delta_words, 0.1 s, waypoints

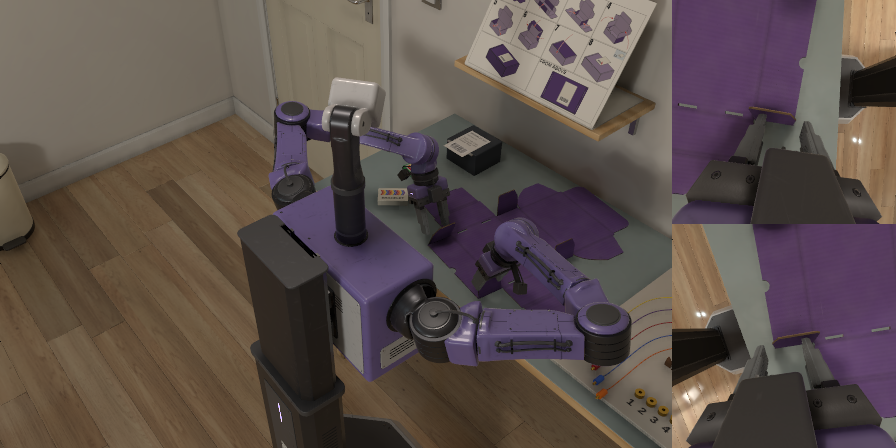R 288 1285 1257, -18 93 33, 88 0 47, 50. L 183 1285 1458, 18 93 -33, -89 0 -46, 50. Base. Camera 2125, -4 65 75, 100 6 0

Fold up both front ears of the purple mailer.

R left 11 down 20 away 22 tipnear 5 tipright 3 L right 11 down 20 near 21 tipaway 5 tipleft 2
